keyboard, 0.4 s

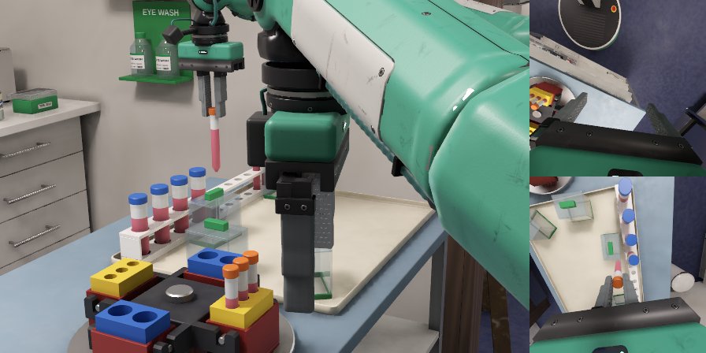R -97 256 1304, 1 100 0, -88 1 48, 18. L 32 221 520, 0 100 0, -20 0 -98, 110. Base. Camera 1354, -1 28 96, 100 2 0

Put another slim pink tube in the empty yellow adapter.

R> a24 f2 s92 x18
